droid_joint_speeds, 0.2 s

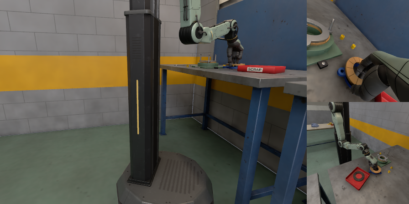R joints -51 1 107 1 -69 -2, 381 414 899, 2 2 -100, 59 81 3, 23, tips 19 37 148, 29 78 149, 8 78 149, -13 50 69. Torso joints 746. Base. Camera 151 -890 942, -24 94 -26, 97 25 1

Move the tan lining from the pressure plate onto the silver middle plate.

[0.00, 0.00, 0.01, 0.00, -0.01, 0.00, 0.93, 0.000, 0.000, 0.000, 0.000, 0.000, 0.000, 0.000, 0.000, 0.000, 0.000, 0.004, -0.007, 0.000, 0.000, 0.000, 0.00]
